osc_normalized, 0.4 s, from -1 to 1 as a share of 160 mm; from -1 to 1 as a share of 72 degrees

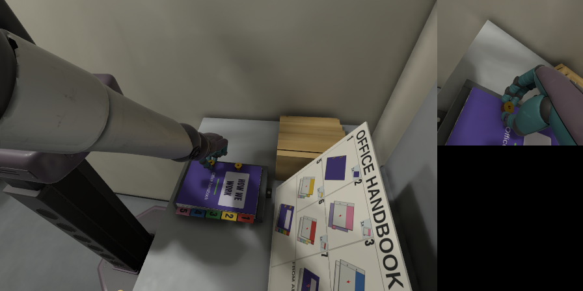R 344 134 61, -2 1 -100, 12 99 1, 12, tips 11 33 124, 23 58 125, 6 60 125, -10 43 56, -22 42 51. Base. Camera 535 -267 586, -25 64 -72, 97 22 -13

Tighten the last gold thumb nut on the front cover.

[0.012, 0.005, 0.003, 0.003, -0.006, -0.189, 1.00, 0.010, 0.003, -0.001, 0.000, 0.000, 0.000, 0.000, 0.000, 0.000, 0.000, 0.000, 0.000, 0.000, 0.000, 0.000, 0.000, 0.000, 0.000]
